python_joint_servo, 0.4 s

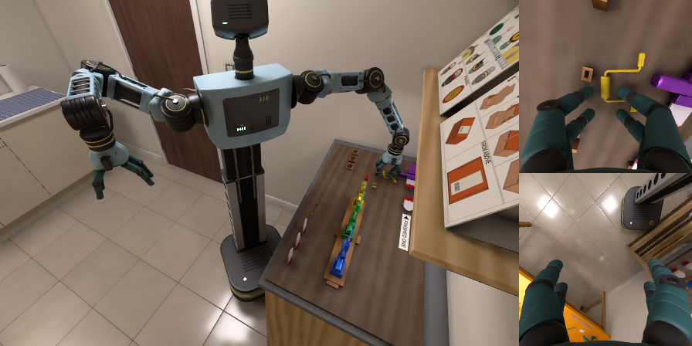R joints 64 135 -49 135 -62 92 98, 223 -430 1269, 0 0 -100, 0 100 0, 112, tips 19 -66 131, 19 66 131, -19 66 131, -19 -66 131. L joints 54 92 -115 67 -54 37 10, 200 666 900, 0 1 -100, 59 81 0, 30, tips 19 23 131, 19 -23 131, -19 -23 131, -19 23 131. Torso joints 884. Base. Camera 819 -240 1725, -71 26 -66, 37 93 -3
right.servo_j([1.111, 2.352, -0.851, 2.361, -1.078, 1.598, 1.703])
right.gripper.move(0.112)
right.move_thumb(0.019, -0.066, 0.131)
right.move_index(0.019, 0.066, 0.131)
right.move_middle(-0.019, 0.066, 0.131)
right.move_ring(-0.019, -0.066, 0.131)
left.servo_j([0.939, 1.606, -2.008, 1.168, -0.935, 0.643, 0.173])
left.gripper.move(0.030)
left.move_thumb(0.019, 0.023, 0.131)
left.move_index(0.019, -0.023, 0.131)
left.move_middle(-0.019, -0.023, 0.131)
left.move_ring(-0.019, 0.023, 0.131)
torso.move(0.884)
base.move(0.000, 0.000, 0.000)

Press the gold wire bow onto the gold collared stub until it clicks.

right.servo_j([1.110, 2.351, -0.851, 2.361, -1.079, 1.598, 1.704])
left.servo_j([0.908, 1.549, -2.035, 1.111, -0.846, 0.614, 0.121])
left.gripper.move(0.031)
left.move_index(0.019, -0.024, 0.131)
left.move_middle(-0.019, -0.024, 0.131)
left.move_ring(-0.019, 0.024, 0.131)
